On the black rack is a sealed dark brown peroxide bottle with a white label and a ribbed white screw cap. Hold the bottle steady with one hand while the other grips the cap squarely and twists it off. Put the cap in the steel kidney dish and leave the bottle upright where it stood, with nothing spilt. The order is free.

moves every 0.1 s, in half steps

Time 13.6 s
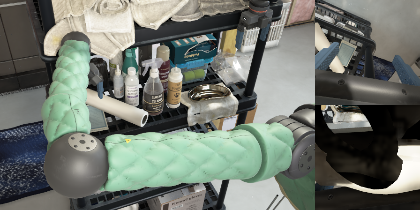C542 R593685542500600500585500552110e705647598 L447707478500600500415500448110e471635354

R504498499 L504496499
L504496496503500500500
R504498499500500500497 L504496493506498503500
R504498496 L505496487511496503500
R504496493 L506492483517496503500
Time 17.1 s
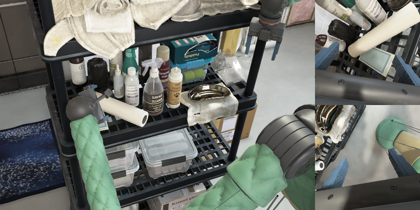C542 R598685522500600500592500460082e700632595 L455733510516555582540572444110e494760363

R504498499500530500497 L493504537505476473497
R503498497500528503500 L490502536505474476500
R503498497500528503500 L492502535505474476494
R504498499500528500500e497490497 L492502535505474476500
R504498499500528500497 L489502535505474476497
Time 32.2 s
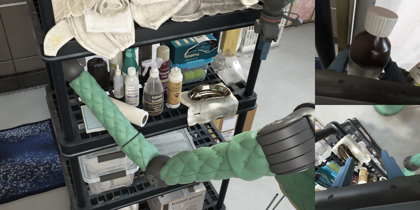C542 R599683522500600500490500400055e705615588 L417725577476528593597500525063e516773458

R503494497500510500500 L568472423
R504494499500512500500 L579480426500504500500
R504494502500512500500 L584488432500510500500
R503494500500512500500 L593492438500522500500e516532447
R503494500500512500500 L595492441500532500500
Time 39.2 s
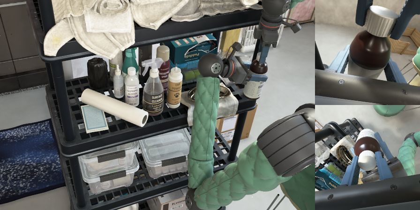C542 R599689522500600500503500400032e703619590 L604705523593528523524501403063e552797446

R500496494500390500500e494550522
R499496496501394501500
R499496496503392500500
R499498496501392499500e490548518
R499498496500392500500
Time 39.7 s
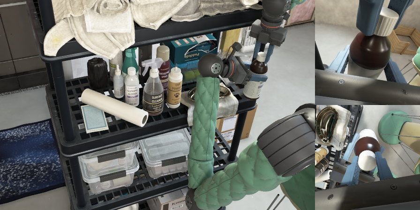C542 R600688522500600500582500443032e701631594 L604705523593528523524501403062e552797446

R499496496500392500500e491550517
R499496496500392500500
R499498496500392500500e490546512
R499498496500394500500
R499496496500392500500e493548512
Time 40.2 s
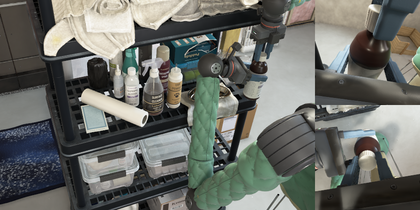C542 R600688522500600500587500549032e698642598 L604705523593528523524500403062e552797446

R499496496500390500500
R499498496500394500500e490548510
R499498496500404500500
R497498494500424500516e493536507
R497498494500456500500
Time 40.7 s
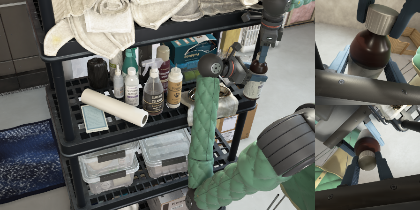C542 R600688522500600500513500599032e694652600 L604705523593528523524500403062e552797446

hold
hold
R499496496500504500500
R500496497500526500500
R500498497500556500500e511486498
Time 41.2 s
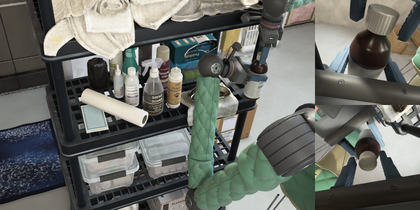C542 R599688522500600500515500599048e694651600 L604705523593528523524500403062e552797446

R500498494500582500500
R500496494500598500500e514472495
R499496496500606500500
R499496496500608500500e516468493
R499498496499608501500
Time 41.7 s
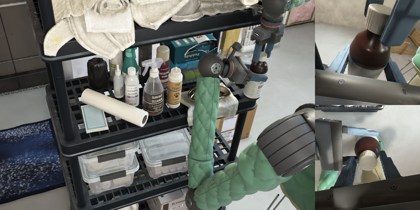C542 R599688522500600500587500549048e697641598 L604705523593528523524500403062e552797446

R500498497500608500500e517466492
R500498497500608500500
R499496496500608500500e509468489
R499496496500606500500
R499496496501608501500e510466488
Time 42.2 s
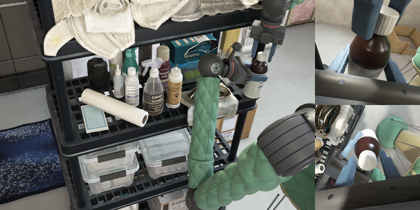C542 R599688522500600500587500450048e701630594 L604705523593528523524500403062e552797446

R499498496501608501500
R499496496500606500500e509464486
R499496496500610500500
R499498496500608500500e509462483
R499498496500610500500
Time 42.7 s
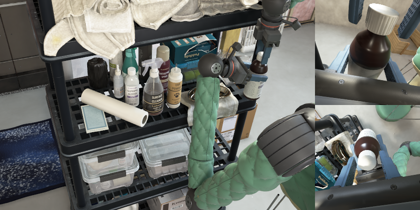C542 R599688522500600500512500401048e703618589 L604705523593528523524500403062e552797446

R499496496501606501500
R499496496501592501500e506466483
R499498496500576500500
R500498497500546500500
hold
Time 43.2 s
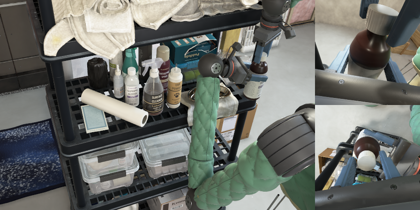C542 R599688522500600500431500427048e705609585 L604705523593528523524500403062e552797446

R500496497
R499496496500500500460
R499498496500500500460
R500498494500500500460
R500498494500500500490
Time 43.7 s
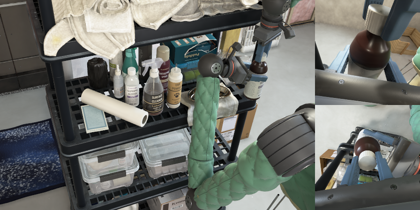C542 R599688522500600500431500428032e705609584 L604705523593528523524500403062e552797446

R499498496500496500490
R499498496500472500490
R499496496500444500500e494530517
R500496497500418500500
R500496497500400500500e492550524
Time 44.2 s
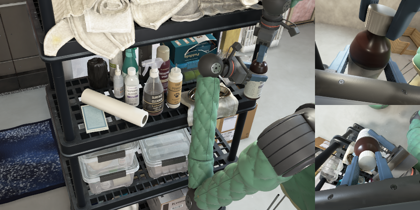C542 R599688522500600500463500407032e704614587 L604704523593528523524500403062e552796446

R499498496501392499500
R499496496501392499500e488548522
R499496496500392500500 L499496496499500499500
R499496496501392501500
R499496496501390501500e491550520
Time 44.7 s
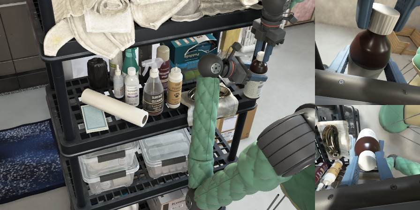C542 R599688522500600499552500414032e702627593 L604704523593528523524500403062e552797446

R499496496501392499500
R500496494501390499500e488546517
R499496496500390500500
R499496496500392500500e488550514
R499498496500390500500
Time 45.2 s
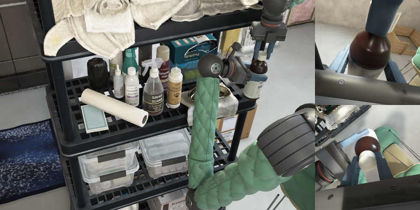C542 R599687522500600500599500511032e699637597 L604705523593528523524500403062e552797446

R500496494500390500500e488546511
R499496496501392499500
R499496496501392499500e490546512
R499498496500396500500
R499496496500404500500e491542508
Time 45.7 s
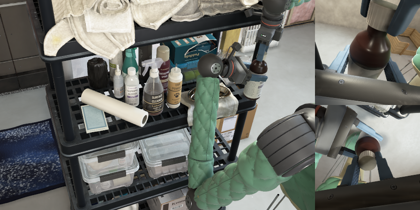C542 R599687522500600500551500586032e695649599 L604705523593528523524500403062e552797446

R500498497501424499500
R500498494500456500500
R500498494500484500500
hold
hold
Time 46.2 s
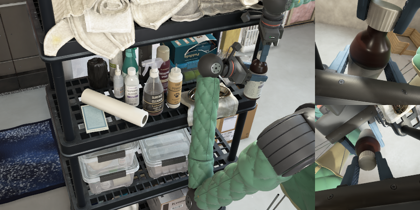C542 R600687522500600500506500600032e694652600 L604705523593528523524500403062e552797446

R499490496
R499484496
R499478496
R499472496
R500464497 L490498495
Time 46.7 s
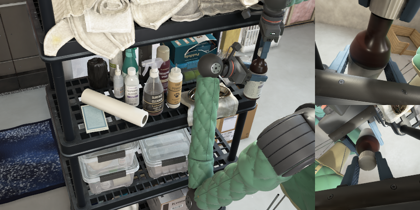C542 R599683522500600500506500600032e694650600 L604705523593528523524500403062e552797445

R503462497e509486497 L478500494500496500500
R507466502e517488498 L462502492500492500500
R511474506 L447504490500488500500
R514488512 L428508491500484500500e477504458
R512504516 L413512489501482499500e476504451
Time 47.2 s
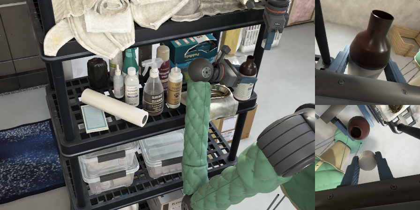C542 R602676524500600500507500600032e698646599 L592706522591528531533500406062e548797438

R508518520504504504500 L401512488501480499500e471504445
R502528523507510507500 L396514488500476500500e472502444
R495536524510512510500 L394514487500474500500e476500445
R491542525511514512500 L394514487500474500500e478502447
R491548528512516513500 L390514488500474500500e479500451
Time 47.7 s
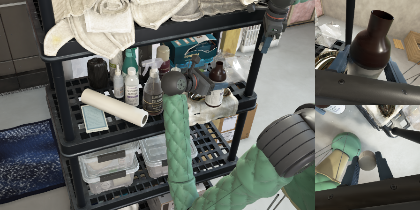C542 R602684530494600506514495599032e705652599 L567711519583528549551500414062e541798422

R491550531512516516500 L390514488500474500500e483498456
R491550531512516516500 L390514488500472500500e487498457
R491550531512516516500 L391514489500470500500e489500461
R489550532511516517500 L388514492500470500500e488498470
R488550531511516517500 L388512498500470500500e488496478
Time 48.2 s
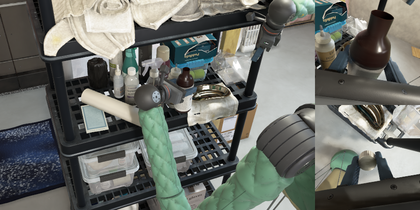C542 R599699540481596519532488594032e712661600 L533716516566528570573500431062e537798410

R485550531511516517500 L387512502500470500500e488496487
R483550529509514519500 L388512509500470500500e487496495
R483548529509514519500 L390510518500468500500e486494505
R483548529509516519500 L390506523500466500500e485492514
R481548529508516520500 L390504532500466500500e482492522
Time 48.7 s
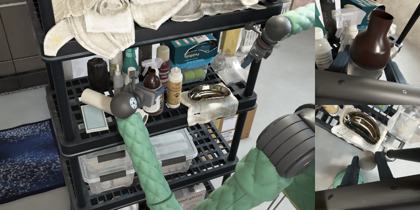C542 R594712548470590530546486588032e715672600 L505719519546528585588500453062e534796407

R479544528506514519500 L394504539500468500500e482490531
R479546528506514519500 L397502545500466500500e483490538
R476548528508514520500 L396500550500464500500e484490545
R476546528508512520500 L402500556500464500500
R475544526506512521500 L405498559500464500500
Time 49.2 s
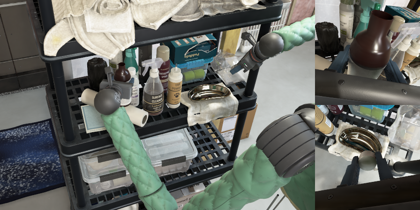C542 R587727557458581542561491579032e717685599 L473721532514528595599500485062e529794416

R475544526506514521500 L405496562500462500500
R475544526506512521500 L409496564500462500500
R475546526505510520500 L407496565501462501500
R476548528505508517500 L410494562501462501500
R477552525 L412494561501466499500
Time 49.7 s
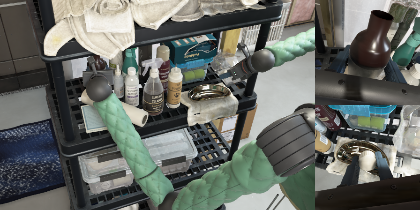C542 R579741565449570551570499572032e717699597 L446722550481528594598501520062e527789433

R478554523501502504500 L413494562501472499500e502470602
R482550519 L414494564500482500500e501462609
R485548514 L420496567e482452589
R491538508 L424500568e462446565
R493528504 L428506570e457444554
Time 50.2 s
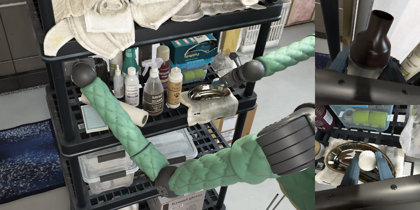C542 R574755571448568551570500571032e715707596 L422723568469528591594500533062e522779455

R496518501 L445512570500504500500
R499510501 L467516567500510500500
R501504499 L490518556500518500500
L504518545501526501500
L513518534501532501500
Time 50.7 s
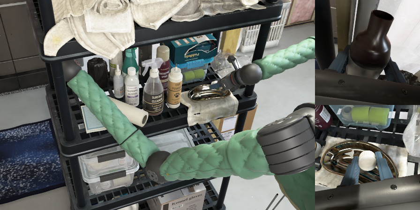C542 R573759571448568551570500571032e715709595 L413729584481528594598500520062e514768462

L517516527500534500500
L519518523500536500500
L518518522500536500500
L516524518499536501500
R503498500 L517526515500534503500
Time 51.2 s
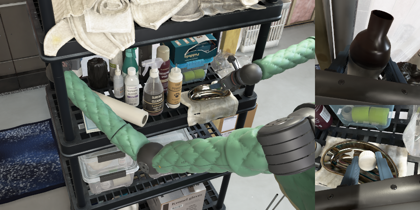C542 R573759571448568551570500571032e715709596 L417736591512528595599500487062e506759465

L515528510501526501500
L512528507500520500500
L510526505500512500500
L507522502
L506520500
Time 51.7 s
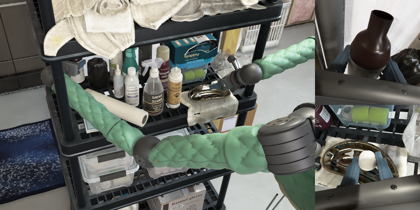C542 R573759571448568551570500571032e715709595 L419745593528527592596500471062e503755467

L504512499
L503504497
hold
hold
hold
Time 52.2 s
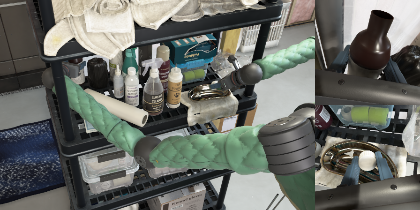C542 R573759571448568551570500571032e715709595 L419747593527527592596501471062e504755467

hold
hold
R501496499
R503496500
hold
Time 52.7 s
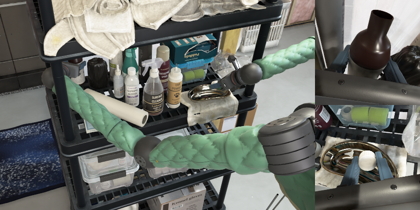C542 R573759572448568551570500571032e715709595 L419747593527527592596500472062e504755467

hold
hold
L503496497500500500500
hold
hold
